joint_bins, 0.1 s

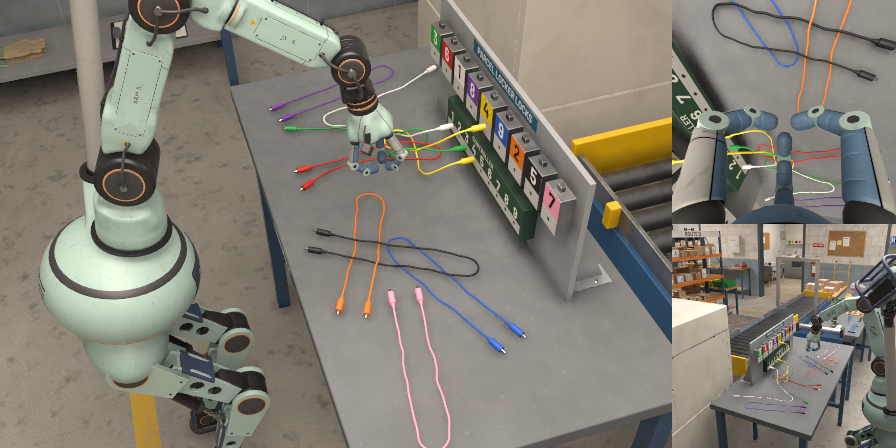R joints 12 6 108 -3 44 -141, 452 -115 1008, 20 -11 -97, -63 74 -22, 17, tips 0 -16 132, 14 9 132, -14 9 132. Torso joints 218. Base. Camera 71 -1322 2088, 16 70 -70, 96 -28 -6

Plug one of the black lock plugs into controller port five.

133 135 123 136 143 137 31 128 128 128 128 128 128 128 128 128 128 128 128 128
